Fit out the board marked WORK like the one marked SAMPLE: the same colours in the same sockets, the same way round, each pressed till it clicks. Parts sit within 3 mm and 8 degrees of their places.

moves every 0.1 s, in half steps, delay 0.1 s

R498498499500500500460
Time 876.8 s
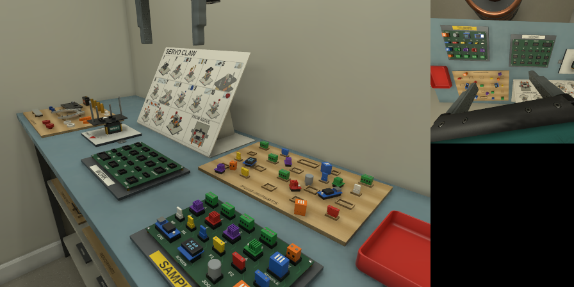C522 R479508379500600500418500557110

R507506494500498500460
R520520489500498500460
R539542481500494500460
R557562472500492500463
R570578467500490500500
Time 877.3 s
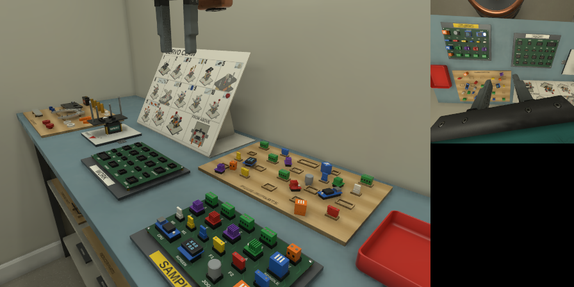C522 R485514377500600500416500554029

R580586463500490500500
R582590463500490500500
R584590462500488498500
R584590462500488498500
R584590462500488498500
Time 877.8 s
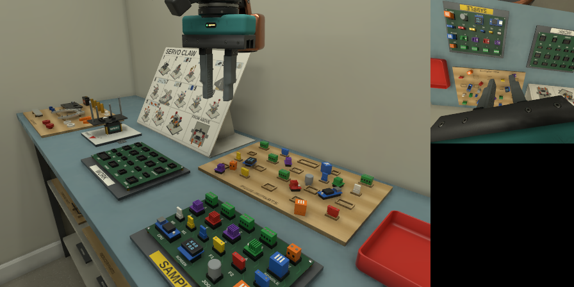C522 R503534369499600500412500547029

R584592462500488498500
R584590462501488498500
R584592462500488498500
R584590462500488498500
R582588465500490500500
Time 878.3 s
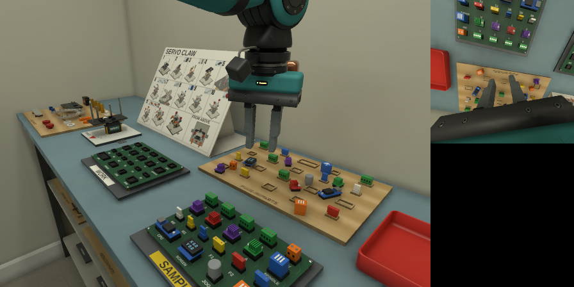C522 R522555361500600500408500539029

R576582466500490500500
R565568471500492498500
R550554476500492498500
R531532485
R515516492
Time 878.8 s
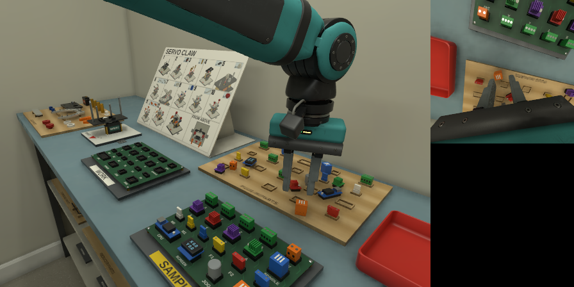C522 R536570355499600500406499533029

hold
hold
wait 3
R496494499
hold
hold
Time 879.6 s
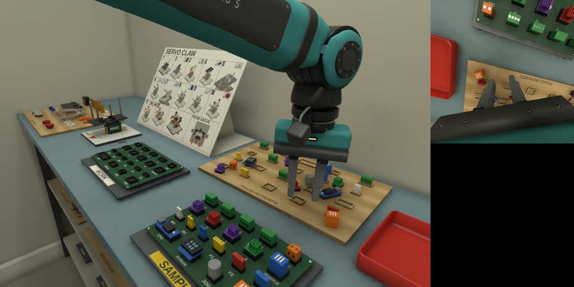C522 R537570355500600500406500533029

hold
R498494499
R504484493
R517474484
R538476469500498500500
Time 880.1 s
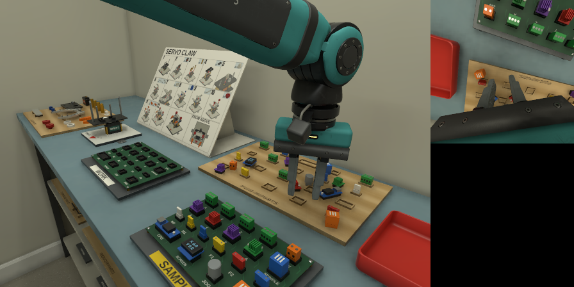C522 R538568354500600500405500533029

R551490455
R550510458500498500500
R536522469
R517518484
R504508493
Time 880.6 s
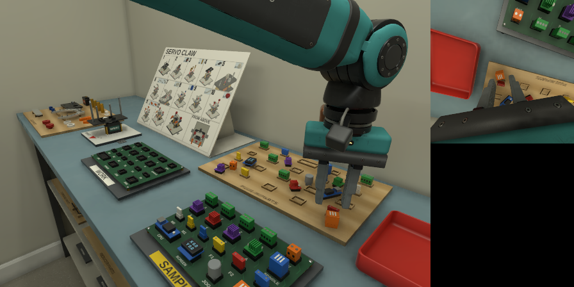C522 R547570347499600500405499532029

hold
hold
R498516500
R498532500
R498538500
R498528499
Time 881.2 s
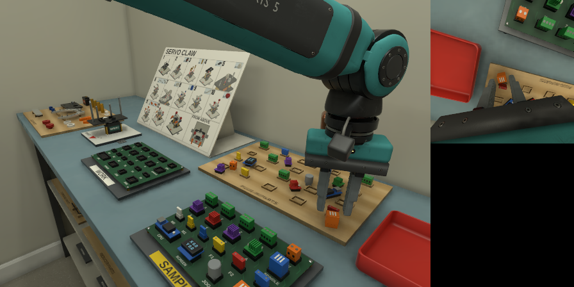C522 R547574346500600500405500532029

R498514499
hold
hold
hold
R498498499500500498471
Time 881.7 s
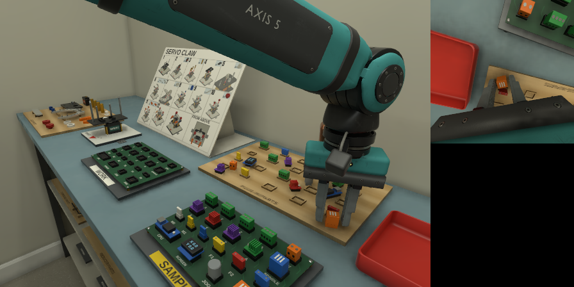C522 R547577346500600500405500532029

hold
hold
R498496500
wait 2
R498492500
R498468499
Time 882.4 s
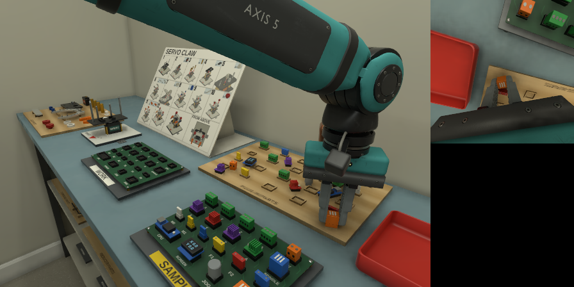C522 R547577346501600500405501532019

R494442501500502500500
R471428509500506500500
R443434519500510500500
R411448533500514500500
R390464540500518500500
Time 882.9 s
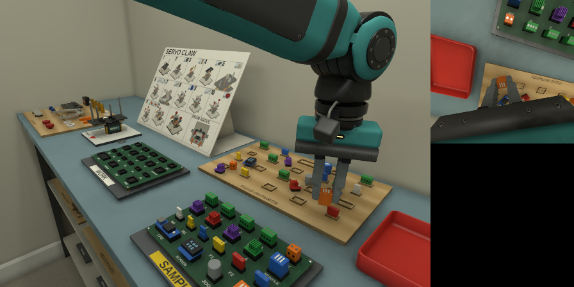C522 R537564350501600500407501538019

R381478544502520500500
R379486545502520501500
R377492545502518501500
R377496545500518502500
R377496545500520500500
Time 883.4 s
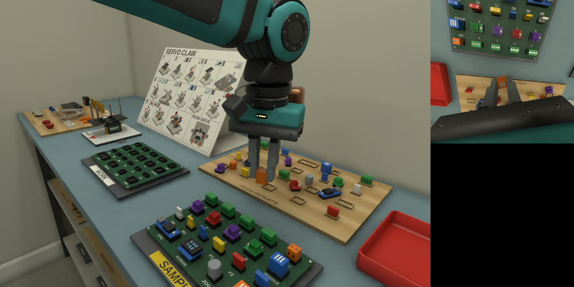C522 R513562359501600500413501550019

R377496545500520502500
R377498545500520502500
R377498545500518502500
R377498545502518500500
R377498545502520500500
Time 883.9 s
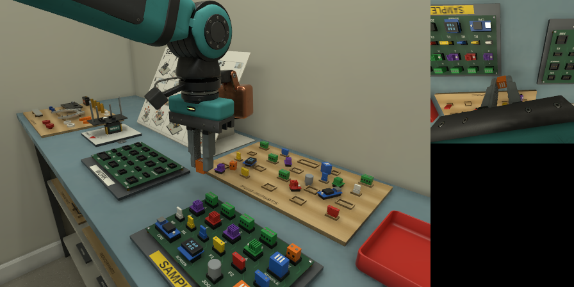C522 R487562369501600499422501562019

R377500545502520501500
R379506545500520502500
R385512543500518502500
R396518538500516502500
R417520532502514501500
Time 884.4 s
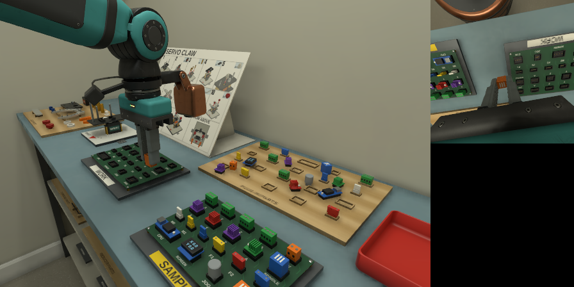C522 R461564378501600500431501573019

R439520522502510501500
R464514512
hold
hold
hold
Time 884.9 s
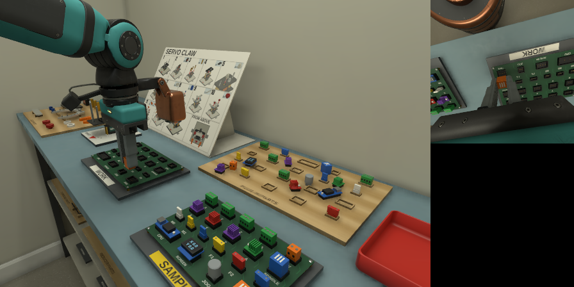C522 R453567381500600501435500576019

hold
hold
hold
R501500498
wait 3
R498514499
R497528497498502500500
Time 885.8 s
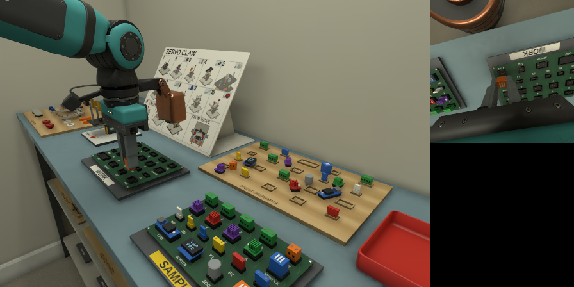C522 R454567381500600501435500576019

R497534497
R500530498
R500524498
R500524498
R500524498
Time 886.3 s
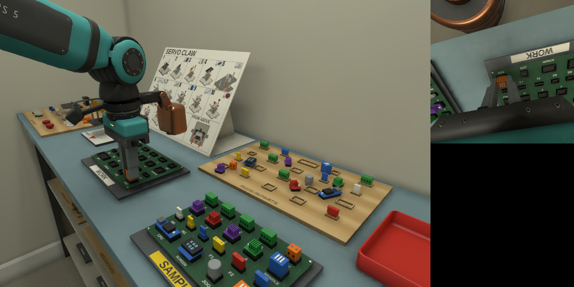C522 R453574381500600500435500576019

R500528498
R500530498
R500526498
R500510498
R500494498
R500492498
R500490498
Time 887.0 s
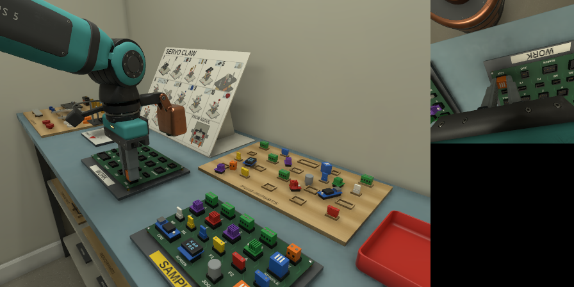C522 R453574381500600500435500576019

hold
hold
R500490498500500500511
hold
hold
hold
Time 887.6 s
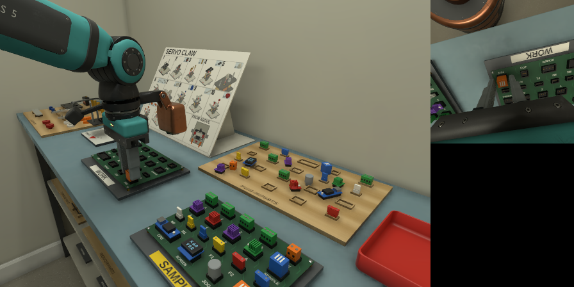C522 R453573381500600500435500576030

hold
hold
R498496499
R498482499
R504468499
R533458501
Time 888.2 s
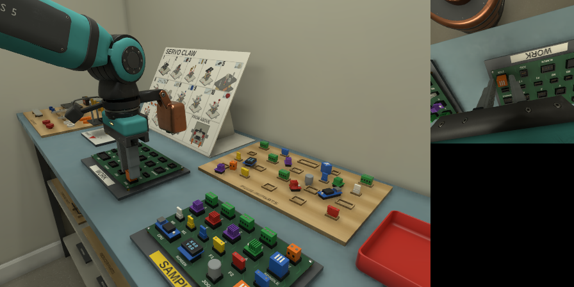C522 R453571381500600500435500576030

R568458503
R604466505
R625476506
R635486506
R637492505
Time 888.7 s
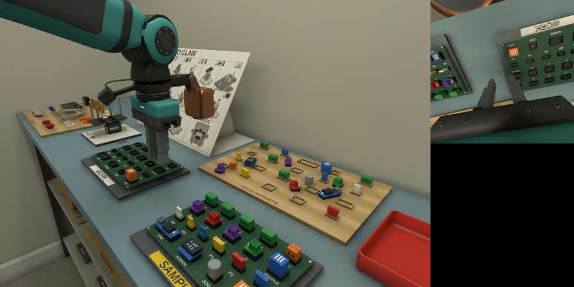C522 R475564383499600500435500576030

R637496505500498498500
R639498505
R639500505
R639500505
R637502507
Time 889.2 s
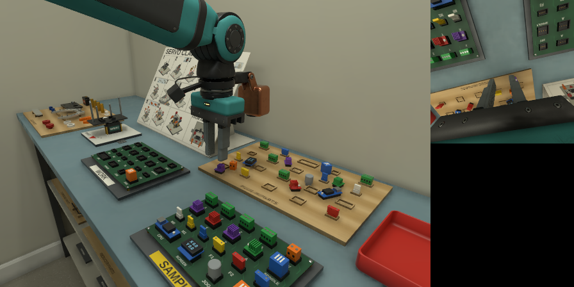C522 R505564384499600500435500576030

R635506508
R629514507
R616522506500498498500
R591526503
R566524503
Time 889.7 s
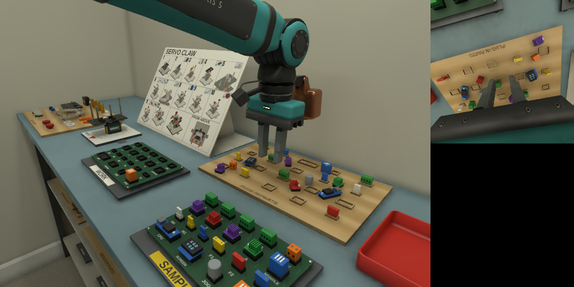C522 R532568386500600500434500575030

R535516502
R515506501
hold
hold
hold
hold
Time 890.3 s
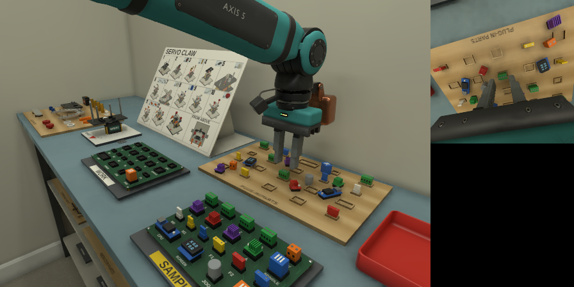C522 R537570386500600500434500575030

hold
R496496501
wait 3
R496516499502498500500
R496532499502494500500
R496536499
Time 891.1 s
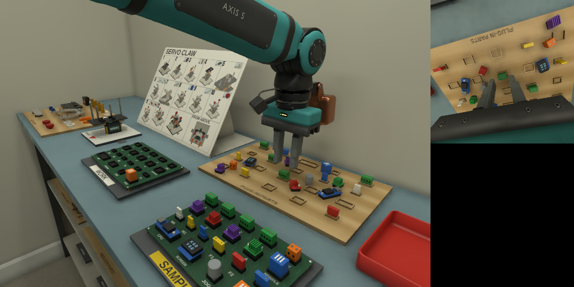C522 R537573386500600500433500574030

R498528500
R498514499
hold
hold
hold
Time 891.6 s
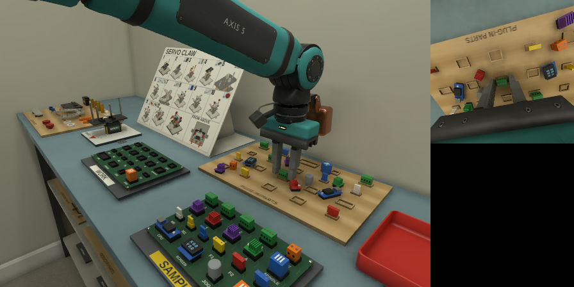C522 R537577386500600500432500573030

R498498500500500500470
hold
hold
hold
hold
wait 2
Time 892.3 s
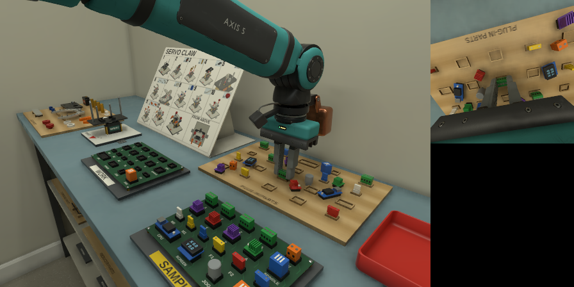C522 R537577386500600500432500573020

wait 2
R498496499
R498480499
R498452499
R484432500
R457430500
R424440501
R399452505
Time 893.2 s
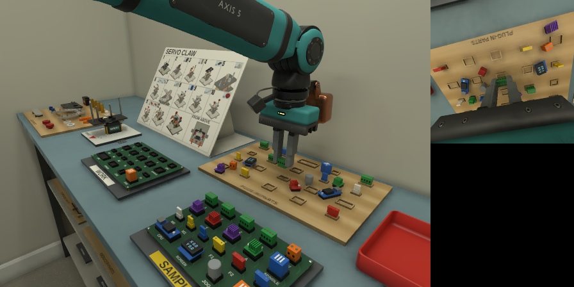C522 R533567386500600500432500573020

R383468511500502500500
R377480518
R374488525
R376492531500502502500
R377496535
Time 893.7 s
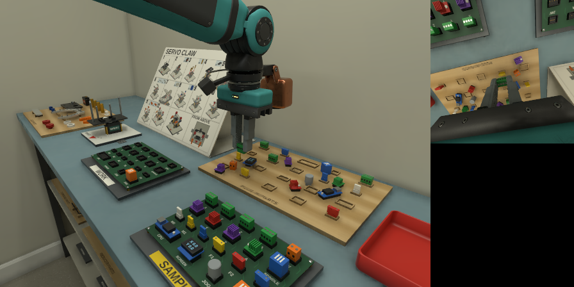C522 R508561389501600500433500574020

R380498540500502502500
R381502544500502500500
R382504548
R388512549500502502500
R396518547500502502500
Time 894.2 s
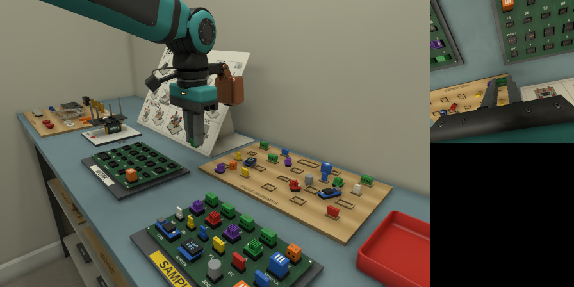C522 R482562399501600500434501575020

R413524541
R431526530
R455520519
R478510509
hold
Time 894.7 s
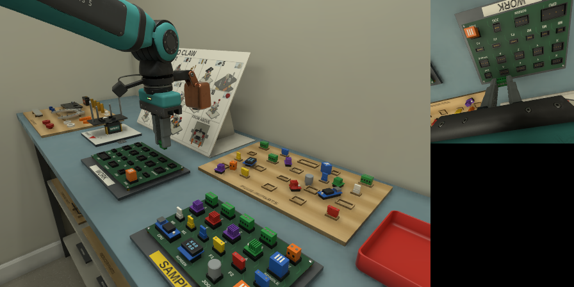C522 R466567406500600500434500575020

R500500500500502500500
hold
R500498498
hold
hold
hold
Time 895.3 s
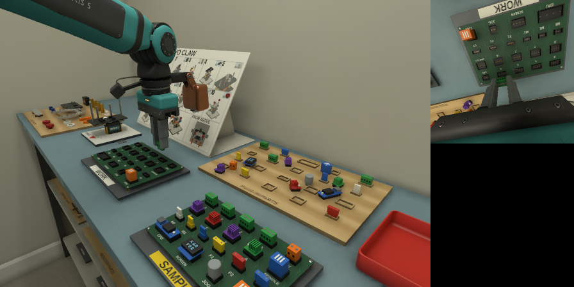C522 R465567406500600500435500576020

R501498498
hold
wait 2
R500514498
R500528498
R500534498
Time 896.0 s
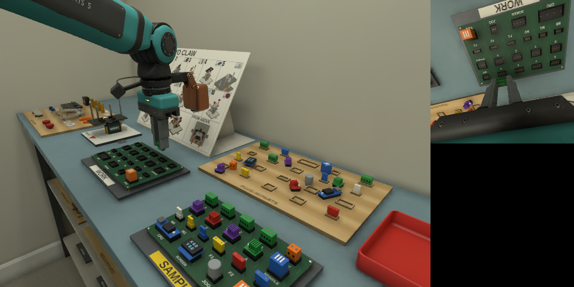C522 R466568406500600500435500576020

R498530499
R498524499
R498524499
R500522498
R500524498
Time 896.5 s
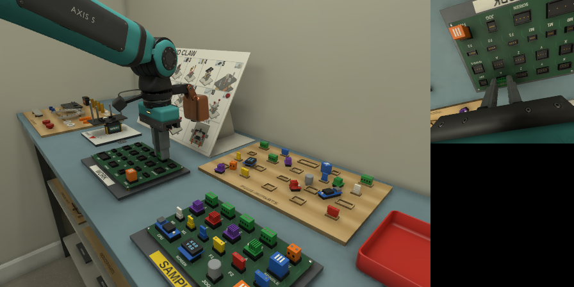C522 R466574406500600500435500576020

R500526498
R500522498
R500508498
R500494498
R500490498
R500490498500500500500
hold
